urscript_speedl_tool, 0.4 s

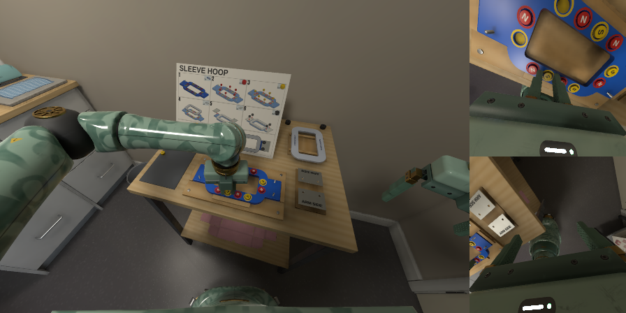R 387 315 129, 0 100 0, 81 0 -58, 110. L -22 434 245, 0 100 0, 100 0 1, 21. Base. Head -1 48. Camera 473, 0 75 66, 100 0 0

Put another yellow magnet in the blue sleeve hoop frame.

speedl(in_tool([0.000, 0.000, 0.000, 0.00, 0.00, 0.00]), a=5) # right
rq_move(0) # right
speedl(in_tool([0.040, -0.057, -0.061, 0.00, 0.00, 0.00]), a=5) # left
rq_move(207) # left
set_base([0.000, 0.000, 0.000])
set_head([0.00, 0.00])
